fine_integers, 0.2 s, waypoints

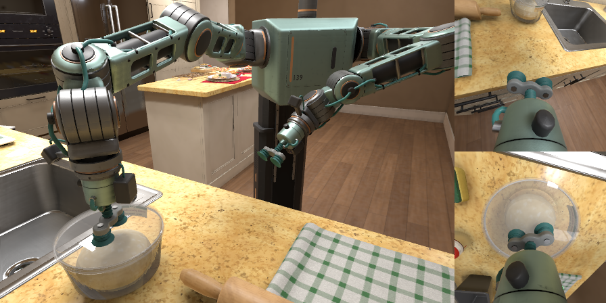R 611 -607 85, -2 -1 -100, -95 32 2, 0. L 426 -270 93, 28 -78 -55, -94 -34 -1, 40. Camera 1032 -510 369, -91 21 -37, 23 97 -2
61059,-60650,8531,18142,-25368,-48,0,42631,-26987,9305,19382,-13720,10439,4000

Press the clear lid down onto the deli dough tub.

61986,-61912,7331,18280,-25407,118,0,42584,-26532,9635,19447,-13756,10363,4000
